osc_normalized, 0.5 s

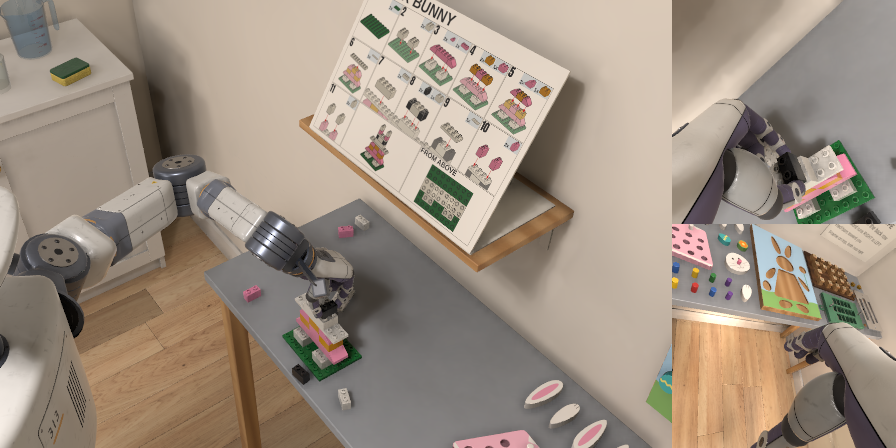R 444 -238 1027, 0 0 -100, 100 0 0, 96, tips 15 -12 123, 21 106 124, 4 106 125, -13 107 122, -28 104 102. L 491 304 938, -6 1 -100, -85 -52 5, 16, tips 15 -24 124, 15 -64 125, 7 -45 63, -10 -43 56, -22 -42 51. Base. Camera 449 -612 1944, 4 75 -66, 100 -6 0

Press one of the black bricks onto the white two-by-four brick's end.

[0.000, 0.000, 0.000, 0.000, 0.000, 0.000, -1.00, 0.000, 0.000, 0.000, 0.000, 0.000, 0.000, 0.000, 0.000, 0.000, 0.000, 0.000, 0.000, 0.000, 0.000, 0.000, 0.006, 0.011, -0.039, 0.000, 0.000, 0.000, 0.99, 0.000, 0.000, 0.000, 0.000, 0.000, 0.000, 0.000, 0.000, 0.000, 0.000, 0.000, 0.000, 0.000, 0.000, 0.000, 0.000, 0.000, 0.000]
